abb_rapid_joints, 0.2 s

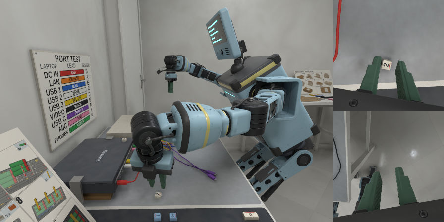R joints 146 49 -90 100 -73 102 -148, 511 -260 207, 3 2 -100, 35 -94 0, 23. L joints 123 57 -88 43 106 -100 -116, 558 555 47, -8 -33 -94, -97 23 0, 25. Torso joints 305. Base. Camera 513 1049 398, 2 -97 -25, -100 -2 -3
T_ROB_R: MoveAbsJ [146.4,48.8,-90.3,99.6,-72.9,102.1,-147.8], vmax, fine, tool0;
T_ROB_R: g_MoveTo 23.0;
T_ROB_L: MoveAbsJ [123.3,57.4,-88.1,42.7,106.3,-100.2,-116.1], vmax, fine, tool0;
T_ROB_L: g_MoveTo 24.7;
Set_torso [304.9];
Set_base [0.0,0.0,0.0];

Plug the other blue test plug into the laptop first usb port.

T_ROB_L: MoveAbsJ [124.1,57.3,-87.9,42.6,106.0,-101.2,-115.8], vmax, fine, tool0;
Set_base [-0.1,0.0,0.0];
